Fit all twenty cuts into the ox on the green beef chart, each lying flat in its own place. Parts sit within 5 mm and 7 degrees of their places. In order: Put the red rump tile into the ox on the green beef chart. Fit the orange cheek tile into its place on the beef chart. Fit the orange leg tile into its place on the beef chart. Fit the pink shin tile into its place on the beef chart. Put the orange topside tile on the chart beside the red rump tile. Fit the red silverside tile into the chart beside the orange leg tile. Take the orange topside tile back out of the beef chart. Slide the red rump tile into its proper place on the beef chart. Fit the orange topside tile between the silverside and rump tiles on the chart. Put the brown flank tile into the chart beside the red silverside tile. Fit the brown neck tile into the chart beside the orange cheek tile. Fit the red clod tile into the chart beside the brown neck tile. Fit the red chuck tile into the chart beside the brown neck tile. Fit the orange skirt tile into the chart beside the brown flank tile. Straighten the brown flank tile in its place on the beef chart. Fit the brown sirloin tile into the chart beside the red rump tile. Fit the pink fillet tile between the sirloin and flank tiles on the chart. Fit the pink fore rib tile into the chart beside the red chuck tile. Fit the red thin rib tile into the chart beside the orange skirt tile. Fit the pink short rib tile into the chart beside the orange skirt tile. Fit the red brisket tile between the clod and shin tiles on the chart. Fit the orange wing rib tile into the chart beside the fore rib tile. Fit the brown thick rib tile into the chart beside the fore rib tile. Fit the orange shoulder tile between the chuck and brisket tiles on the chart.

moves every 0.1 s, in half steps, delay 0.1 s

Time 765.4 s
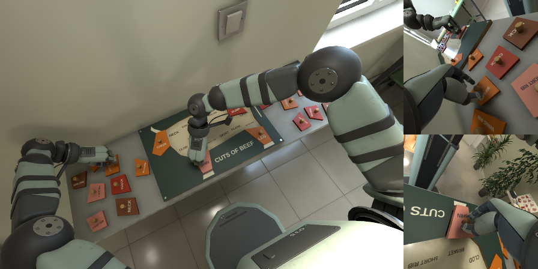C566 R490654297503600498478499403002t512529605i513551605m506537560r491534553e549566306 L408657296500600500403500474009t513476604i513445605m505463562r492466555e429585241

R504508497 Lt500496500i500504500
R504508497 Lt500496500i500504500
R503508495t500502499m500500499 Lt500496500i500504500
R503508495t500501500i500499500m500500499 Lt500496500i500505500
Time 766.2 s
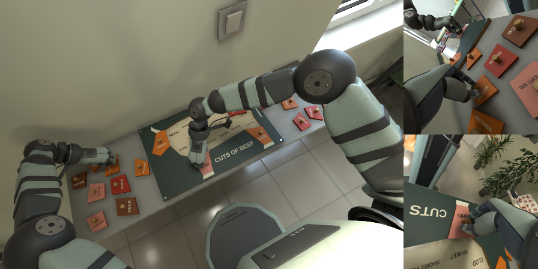C566 R490657296502600498478499403005t512528605i513553606m506537561r491534553e548567306 L408657296500600500403500474003t513472604i513449605m505463561r492466554e429585241

R503498499t500497500i500504500
Rt500493500i499506500r500500501
Rm500500501
Ri500502500r500500502
hold
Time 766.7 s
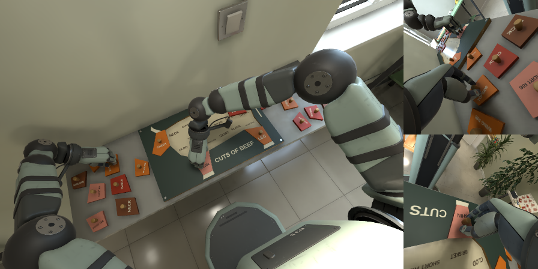C566 R490657296502600498478499403013t512522605i512558606m506537561r491534554e548567306 L408657296500600500403500474003t513472604i513449605m505463560r492466553e429585241

hold
Le507506513
hold
L504496500
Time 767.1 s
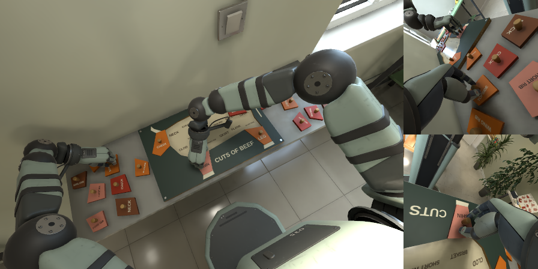C566 R490657296502600498478499403014t512521605i513558606m506537562r491534555e548567306 L408657296500600500403500474003t513472604i513449605m505463560r492466553e429585242

R503492499 L503488499500498500500e505506512
R503478499 L505468498e506488506
R504466497 L513450500500494500500e504470497
R504466497 L523448503499488502500
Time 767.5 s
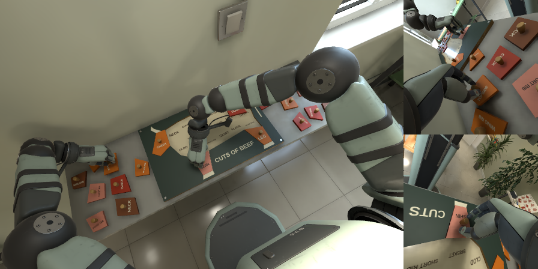C566 R490653296503600498478499403014t512521605i513558606m506537562r491534555e549565305 L408652297501600500404501472003t513472604i513449605m505463560r492466553e430581241

R505472498 L539458512499480502500
R509482500500504500500 L561470521500472500500
R518490505500508500500 L579482530500468500500
R534496513500516500500e536490517 L596492537500468500500
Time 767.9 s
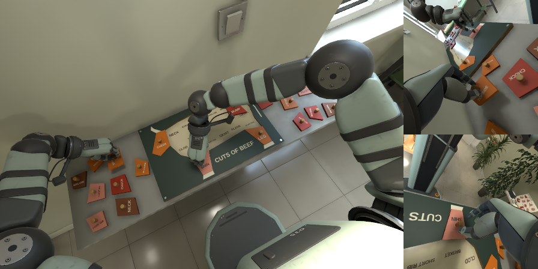C566 R491649296503600498475499403014t512521605i513558606m506537562r491534555e552562305 L419646301500600499411500455003t513472604i513449605m505463560r492466553e428572234

R554498522501522503500e553486524 L607496541500468500500
R574498530501526503500e569480523 L611496543501468498500
R589500533500528500500e580478520 L611496543501468498500
R597500535500530500500 L609498542500466500500
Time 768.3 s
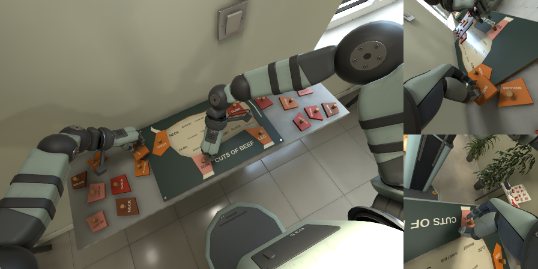C566 R505649302501600498458499409014t512521605i513558606m506537562r491534555e566557310 L441645310500600499423500436003t513472604i513449605m505463560r492466553e427572230

R600498537500530500500 L607500541500466500500
R601498540500528500500 L607500541500468500500
R599500539500528500500 L607500541500468500500
R599500539500528500500 L609498542502466501500
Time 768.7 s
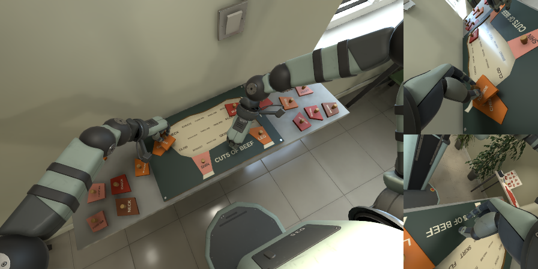C566 R525649310501600498440499420014t512521605i513558606m506537562r491534555e586552311 L464645318500600499441499419003t513472604i513449605m505463560r492466553e430572237

R602498538500530500500 L609498542502466501500e539500563
R600498537500530500500 L607498541500468500500
R599500536500528500500 L606500540501468498500
R598500538500528500500 L605500542501466498500
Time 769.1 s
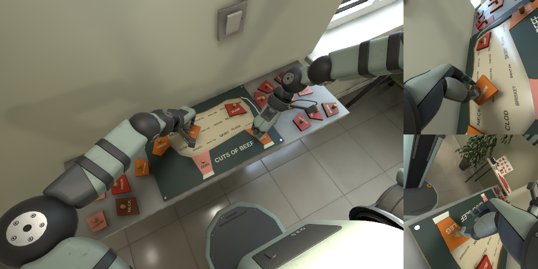C566 R546649319500600498424499435014t512521605i513558606m506537562r491534555e604551308 L486645327500600499462499408003t513472604i513449605m505463560r492466553e441570251

R598498538501528498500e578506476 L605498542500466500500
R599498536501530498500e576508472 L606498540500468500500
R599498536502530501500 L606498540502468501500
R594498536502530501500 L606498540502468501500
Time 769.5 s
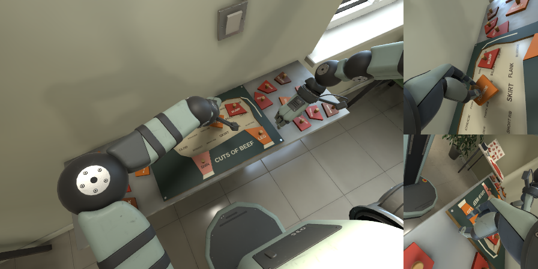C566 R567649327499600498412499453014t512521605i513558606m506537562r491534555e621552301 L509646337501600499484499401003t513472604i513449605m505463560r492466553e461569266

R582498530501526498500 L599498539500466500500e622516551
R565498523501524498500 L591500534500466500500e620522538
R545498517501520498500 L574508528500470500500e609530528
R527500510501514498500 L551516518503476499500e587528519
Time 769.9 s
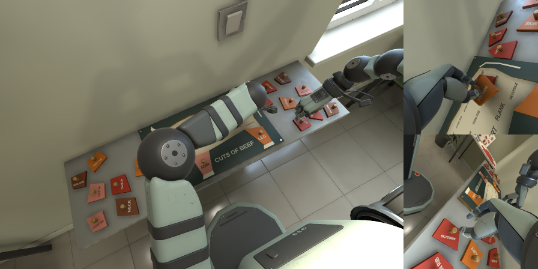C566 R582649333499600499405499469014t512521605i513558606m506537562r491534555e629554296 L528646344501600499508499400003t513472604i513449605m505463560r492466553e485573274

R512504504501508498500 L531524510503482499500e560530511
R503512499500504500500 L514524503502488501500e535530507
R499516497 L503522499500494500500e517526507
R499518497 Le507512504
